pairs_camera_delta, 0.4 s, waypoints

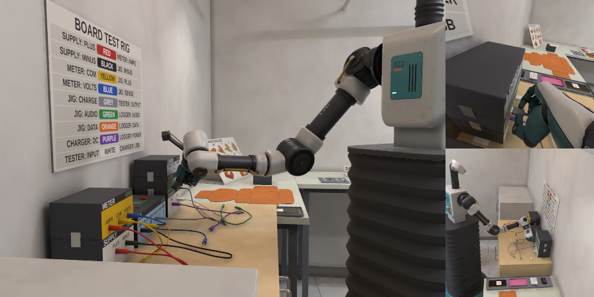R -155 135 1254, -45 86 24, 23 -14 96, 4, tips 16 33 107, 18 59 109, 7 45 63, -10 43 56, -22 42 51. Base. Camera 1198, -1 -100 -8

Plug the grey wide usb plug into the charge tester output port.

position x=-5 y=-2 z=+2 rotation rx=-0.3 ry=+0.4 rz=-3.4 grip=-4 thumb thumb_x=+4 thumb_y=+19 thumb_z=-11 index index_x=+5 index_y=-21 index_z=-15 middle middle_x=+0 middle_y=+0 middle_z=+0 ring ring_x=+0 ring_y=+0 ring_z=+0 little little_x=+1 little_y=-1 little_z=+0 | base forward=+0 left=+0 turn_left=+0.0
